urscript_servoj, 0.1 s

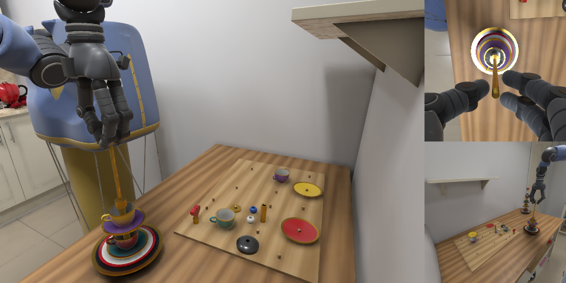R joints 147 59 -128 134 -81 27 159, 528 -359 326, 1 1 -100, 100 -2 1, 14, tips 0 -19 176, 15 18 178, -15 17 178. Torso joints 662. Base. Camera 954 -622 475, -50 79 -35, 85 53 -1
servoj([2.5588, 1.0309, -2.2383, 2.3357, -1.4102, 0.4721, 2.7715])
rq_move(232)
set_thumb([0.000, -0.019, 0.176])
set_index([0.015, 0.018, 0.178])
set_middle([-0.015, 0.017, 0.178])
set_torso([0.662])
set_base([0.000, 0.000, 0.0000])

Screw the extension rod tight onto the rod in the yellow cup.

servoj([2.5628, 1.0229, -2.2522, 2.3279, -1.3987, 0.4754, 2.4376])
set_middle([-0.015, 0.017, 0.177])
set_base([0.000, 0.000, -0.0001])
